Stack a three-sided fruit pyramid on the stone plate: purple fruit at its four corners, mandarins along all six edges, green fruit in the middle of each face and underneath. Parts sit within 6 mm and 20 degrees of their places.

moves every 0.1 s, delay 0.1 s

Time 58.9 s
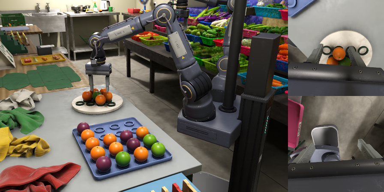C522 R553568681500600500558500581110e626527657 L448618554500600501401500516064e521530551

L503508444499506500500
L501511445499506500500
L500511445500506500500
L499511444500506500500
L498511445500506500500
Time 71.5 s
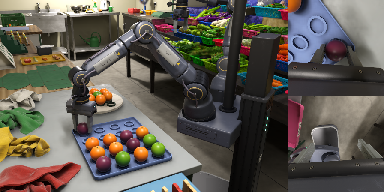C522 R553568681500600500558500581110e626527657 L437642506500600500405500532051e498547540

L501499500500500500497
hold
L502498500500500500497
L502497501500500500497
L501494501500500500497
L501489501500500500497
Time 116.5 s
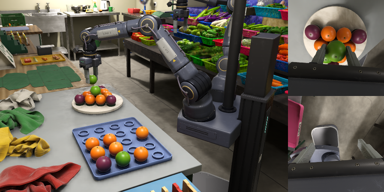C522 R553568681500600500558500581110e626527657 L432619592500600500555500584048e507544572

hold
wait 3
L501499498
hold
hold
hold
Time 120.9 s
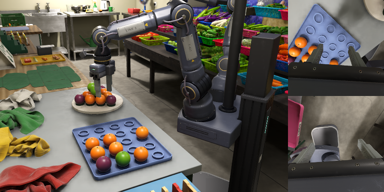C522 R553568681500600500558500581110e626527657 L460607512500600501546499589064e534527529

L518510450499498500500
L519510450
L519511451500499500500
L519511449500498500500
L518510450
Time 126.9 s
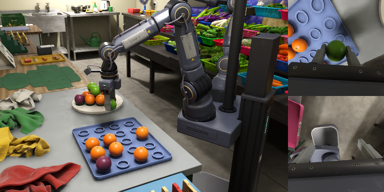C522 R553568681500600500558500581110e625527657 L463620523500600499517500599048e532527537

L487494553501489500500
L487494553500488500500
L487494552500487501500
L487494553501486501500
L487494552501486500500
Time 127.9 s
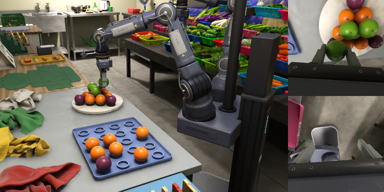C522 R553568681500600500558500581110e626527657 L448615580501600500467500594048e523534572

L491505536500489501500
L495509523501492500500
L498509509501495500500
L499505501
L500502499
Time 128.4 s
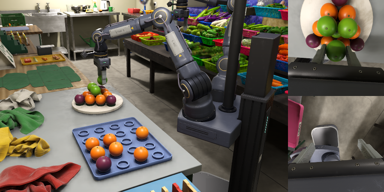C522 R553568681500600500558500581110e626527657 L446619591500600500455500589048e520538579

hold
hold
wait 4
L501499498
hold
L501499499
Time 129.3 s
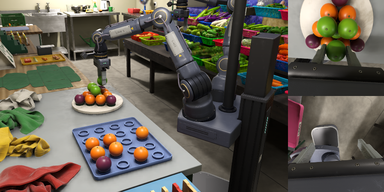C522 R553568681500600500558500581110e626527657 L446619590500600500455500589048e520538579

hold
L501503500
L501509499
L500515499
L500519499
L501517500
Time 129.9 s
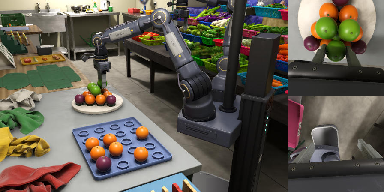C522 R553568681500600500558500581110e626527657 L445625590500600500455500589048e518539580

L501510500
L501504499500500500516
L501501499
hold
hold
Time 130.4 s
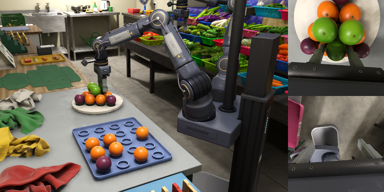C522 R553568681500600500558500581110e626527657 L445628591500600500455500589064e518540581

hold
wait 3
L501497499
L501494499
L501488499
L501481498
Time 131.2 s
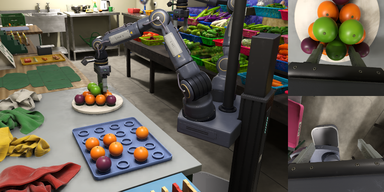C522 R553568681500600500558500581110e626527657 L446627590500600500455500589064e518540580

L504468493
L508459486
L515459475e520482480
L521465464
L525479456
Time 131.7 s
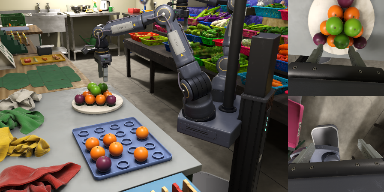C522 R553568681500600500558500581110e626527657 L450609583500600500455500589064e527531570

L527493453
L528503450499500500500
L528508450
L528513451e520493458
L527515453e519496457
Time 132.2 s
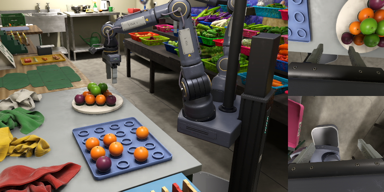C522 R553568681500600500558500581110e626527657 L464608557500600500455500589064e539524548

L526516456e517498468
L524516458e515498492
L524514459e513497510
L526514456
L527516453
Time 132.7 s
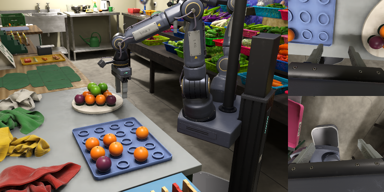C522 R553568681500600500558500581110e625527657 L477617534500600500455500589064e547523543

L528517451
L528517451e495501506
L528517452e488502506
L525515455e485503502
L523513460e485503497
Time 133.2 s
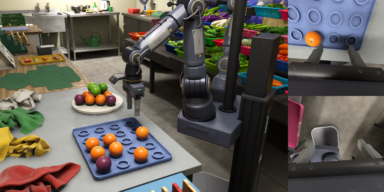C522 R553568681500600500558500581110e625527657 L491626509500600500455500589064e544523545

L518510470e488503495
L512507480e492502495
L506503490
hold
hold
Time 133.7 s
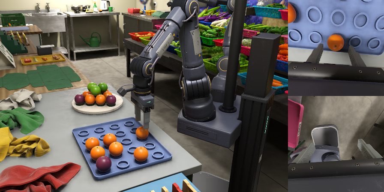C522 R553568681500600500558500581110e625527657 L498630497500600500455500589064e540524543

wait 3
L500500500
hold
hold
L501501500
L501508500e496501495
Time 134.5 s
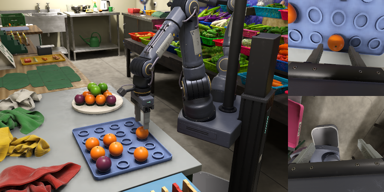C522 R553568681500600500558500581110e625527657 L497630497500600500455500589064e540524542

L501517500e494502488
L501523500
L501524500500500500495
L500518500
L500510500
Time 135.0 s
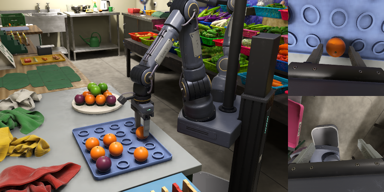C522 R553568681500600500558500581110e625527657 L497640498500600500455500589064e539525531

L501503500
hold
L501500500500500500495
hold
L500499499500500501495
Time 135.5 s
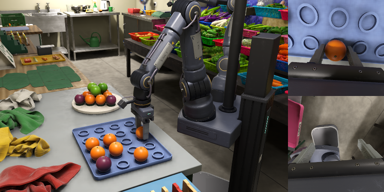C522 R553568681500600500558500581110e625527657 L497642498500600500455500589054e540526529

hold
L501499500500500500495
hold
hold
L500498500500500500496
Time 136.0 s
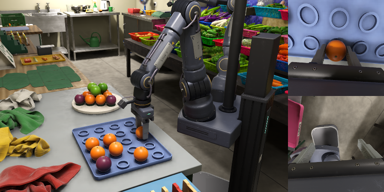C522 R553568681500600500558500581110e625527657 L497642497500600500455500589049e539526530

L500495500
L499489501
L497483504
L488477511
L478474519
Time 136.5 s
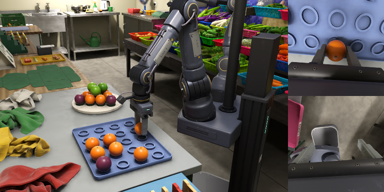C522 R553568681500600500558500581110e625527657 L495635500500600500455500589048e538525539

L468478526
L462485532e498501498
L460489535e495502491
L461490535e488503499
L461490536e481505513
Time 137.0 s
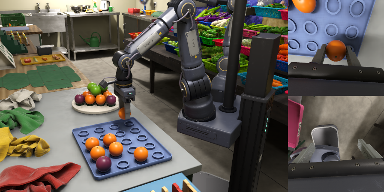C522 R553568681500600500558500581110e625527657 L475627517500600499455501589048e535525542

L462491538e477507524
L463491540e477509529
L464491540e478510530
L466490540e479511528
L466490541e480513527
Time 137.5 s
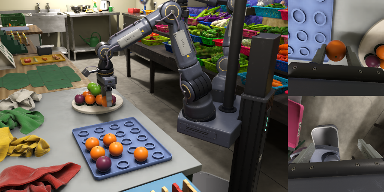C522 R553568681500600500558500581110e626527657 L455622538500600499455501589048e523530557

L467490542e480515526
L467490543e480516526
L469490543e480517523
L469491544e480519522
L470491543e480521521
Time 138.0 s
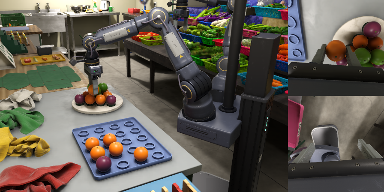C522 R553568681500600500558500581110e626527657 L437618561500600499455501589048e512539570

L471491544e479523519
L476496539e481523516
L481502533e483521513
L489506520e488515509
L495508508
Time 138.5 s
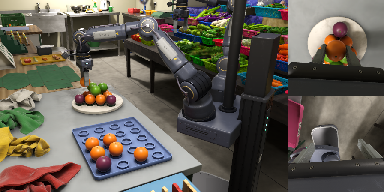C522 R553568681500600500558500581110e626527657 L425617580501600499455501589048e503550578

L499505502
hold
hold
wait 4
L502499499
hold
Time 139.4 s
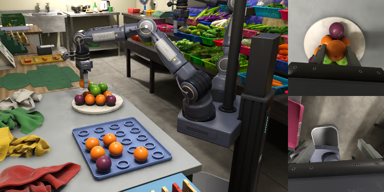C522 R553568681500600500558500581110e626527657 L425619580500600500455500589048e503550578

hold
hold
L501506500
L501513500
L501518499
L501518499
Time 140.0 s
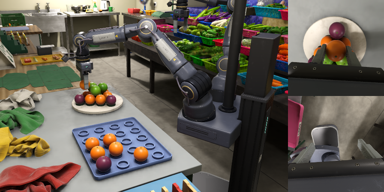C522 R553568681500600500558500581110e626527657 L425623580500600500455500589048e502551579

L500513499
L501507499500500500516
L501502500
L501500500
hold
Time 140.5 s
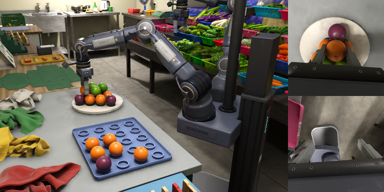C522 R553568681500600500558500581110e626527657 L425628580500600500455500589048e502552580

hold
hold
hold
hold
L501497499
L501494499
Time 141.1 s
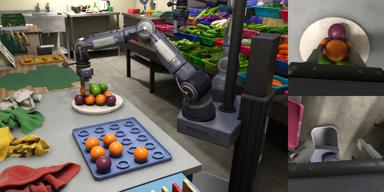C522 R553568681500600500558500581110e626527657 L425628580500600500455500589064e502552579

L501488499
L502481498
L504468493501501500500
L507458486501502500500
L512459474500503500500
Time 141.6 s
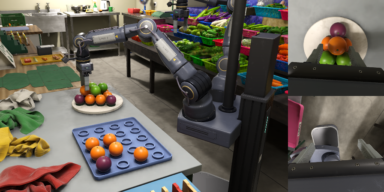C522 R553568681500600500558500581110e626527657 L426617578500600501456500590064e504547575

L516467463500503500500e515480483
L520480454500503500500
L522491450500504500500
L523502448499505500500
L523509449499506500500
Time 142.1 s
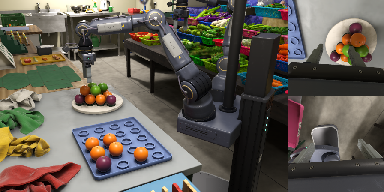C522 R553568681500600500558500581110e626527657 L435605556500600501462499592064e513536564

L523514449500508500500
L522515450500509500500
L522516451500511500500e506494478
L522517450499512500500
L522517450499513500500
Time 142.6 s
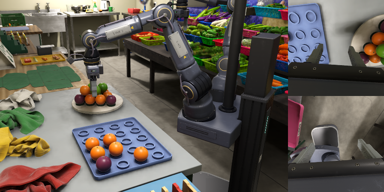C522 R553568681500600500558500581110e626527657 L447614530500600501478499598064e519531550

L522517449500515500500
L522516450500516500500
L523517450499517500500
L522516451499518500500
L521516452500518500500
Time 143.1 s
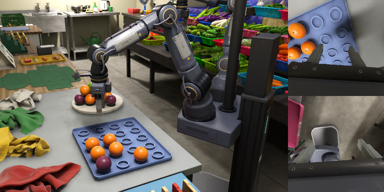C522 R553568681500600500558500581110e626527657 L458623503500600500507500600064e519532538

L520514456500515500500
L517512463500513500500
L512508475500510500500
L508505485499506500500
L504502493
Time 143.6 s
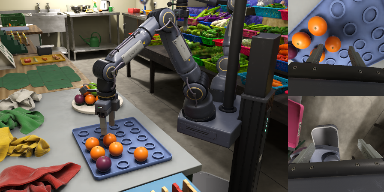C522 R553568681500600500558500581110e625527657 L466630484500600501530499595064e516535531

hold
hold
hold
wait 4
L501508501
L501517501
